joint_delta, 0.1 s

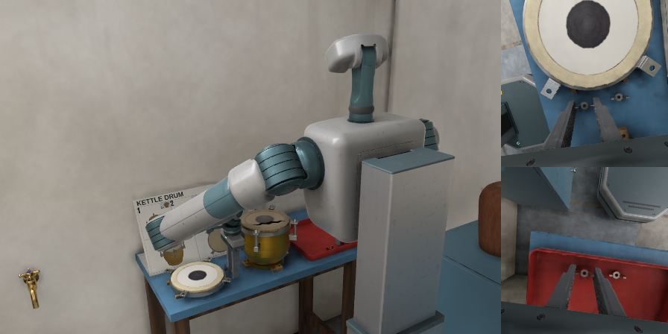R joints 67 55 -107 107 -115 62 -118, 485 -332 36, -1 0 -100, 1 100 0, 34. L joints 50 35 -80 101 -125 83 151, 520 166 27, 0 1 -100, 100 -9 0, 34. Torso joints 827. Base. Camera -806 794 950, 83 -45 -33, -48 -88 -3

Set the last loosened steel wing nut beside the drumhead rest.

R489492496484491486501490 L493498501491495489499466 B500500500
